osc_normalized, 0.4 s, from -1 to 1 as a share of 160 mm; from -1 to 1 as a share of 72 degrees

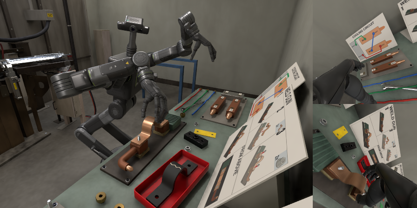R 355 -520 117, -15 -46 -88, 96 -26 -3, 57, tips 15 11 124, 21 83 125, 4 83 126, -12 83 122, -28 86 109. L 502 -45 267, 0 0 -100, -100 0 0, 96, tips 15 12 123, 21 -106 124, 4 -106 125, -13 -107 122, -28 -104 102. Base. Camera 538 -1095 437, -25 88 -40, 96 28 1

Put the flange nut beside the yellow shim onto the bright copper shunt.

[0.033, 0.096, 0.179, 0.000, 0.000, 0.000, -0.20, 0.000, 0.000, 0.000, 0.000, 0.000, 0.000, 0.000, 0.000, 0.000, 0.000, 0.000, 0.000, 0.000, 0.000, 0.000, 0.002, 0.001, -0.001, 0.000, 0.000, 0.000, -1.00, 0.000, 0.000, 0.000, 0.000, 0.000, 0.000, 0.000, 0.000, 0.000, 0.000, 0.000, 0.000, 0.000, 0.000, 0.000, 0.000, 0.000, 0.000]
